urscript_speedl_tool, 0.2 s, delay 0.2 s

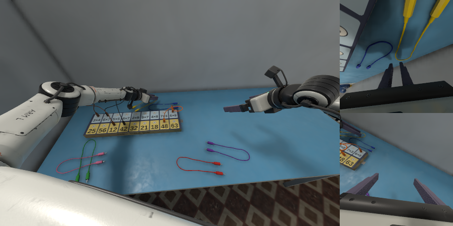R 322 361 381, -8 76 65, 93 -18 32, 128. L -112 546 647, 48 61 63, -80 1 61, 24. Base. Head 14 48. Camera 588, 0 74 67, 100 0 0

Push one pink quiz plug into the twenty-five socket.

speedl(in_tool([0.000, 0.000, 0.000, 0.00, 0.00, 0.00]), a=5) # right
rq_move(0) # right
speedl(in_tool([0.044, 0.002, 0.033, 0.00, 0.00, 0.00]), a=5) # left
rq_move(208) # left
set_base([0.000, 0.000, 0.00])
set_head([0.00, 0.00])
